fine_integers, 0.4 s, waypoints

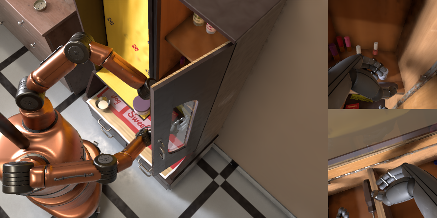R 678 121 918, 50 38 78, 85 -4 -52, 13, tips 12 27 104, 18 52 105, 3 52 105, -11 53 103. L 695 161 1049, 67 -44 -59, -43 -88 17, 36, tips 13 -15 104, 18 -64 105, 4 -63 106, -10 -64 102. Camera 537 -463 2425, 3 39 -92, 100 -1 3
67768,12129,91755,-7339,1204,-14367,1278,1234,2686,10433,1768,5216,10531,341,5233,10550,-1051,5306,10254,69472,16130,104874,24836,-4635,11798,3584,1282,-1507,10416,1792,-6369,10498,352,-6332,10573,-1017,-6382,10231

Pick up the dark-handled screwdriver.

67754,12126,91778,-7341,1202,-14367,1277,1223,2650,10458,1763,5178,10546,342,5226,10552,-1053,5299,10256,69546,17465,103672,27329,-8575,7500,3620,1293,-1472,10420,1789,-6390,10501,353,-6324,10576,-1020,-6374,10234
